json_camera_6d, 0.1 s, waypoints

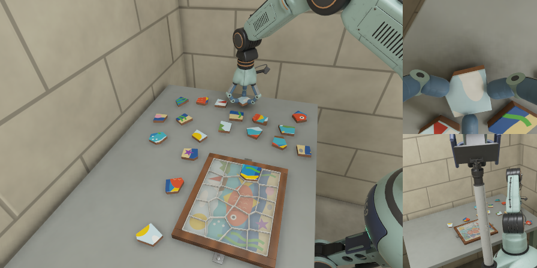R 167 -132 1013, 6 75 65, -20 65 -73, 42, tips 0 -31 133, 24 14 132, -24 14 132. Base. Camera 580, -5 -77 -64
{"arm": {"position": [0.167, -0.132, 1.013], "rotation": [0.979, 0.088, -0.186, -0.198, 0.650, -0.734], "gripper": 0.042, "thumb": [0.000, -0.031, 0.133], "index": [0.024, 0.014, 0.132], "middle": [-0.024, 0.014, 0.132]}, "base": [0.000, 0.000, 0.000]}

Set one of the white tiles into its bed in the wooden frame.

{"arm": {"position": [0.160, -0.133, 0.989], "rotation": [0.952, 0.154, -0.263, -0.299, 0.638, -0.710], "gripper": 0.027, "thumb": [0.000, -0.026, 0.130], "index": [0.017, 0.009, 0.129], "middle": [-0.017, 0.010, 0.129]}, "base": [0.000, 0.000, 0.000]}
